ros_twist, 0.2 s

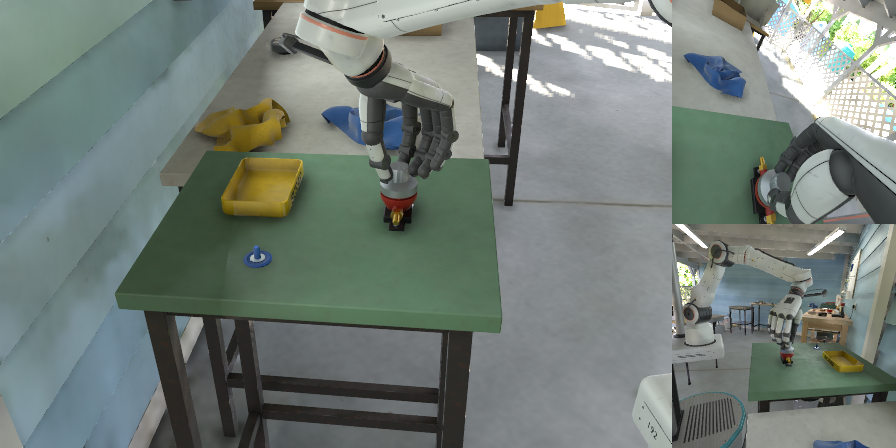R 415 -471 946, -1 2 -100, -80 -60 0, 23, tips 23 43 176, 30 88 178, 6 87 178, -18 83 172, -39 85 155. Camera 602 472 1458, -8 -84 -54, -99 12 -4

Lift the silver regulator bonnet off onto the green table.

twist: {linear: {x: 0.000, y: 0.007, z: 0.003}, angular: {x: -0.01, y: 0.01, z: 1.76}}
gripper: {position: 0.008}
thumb: {thumb_x: 0.000, thumb_y: 0.000, thumb_z: 0.000}
index: {index_x: 0.000, index_y: 0.000, index_z: 0.000}
middle: {middle_x: 0.000, middle_y: 0.000, middle_z: 0.000}
ring: {ring_x: 0.000, ring_y: 0.000, ring_z: 0.000}
little: {little_x: 0.000, little_y: 0.000, little_z: 0.000}
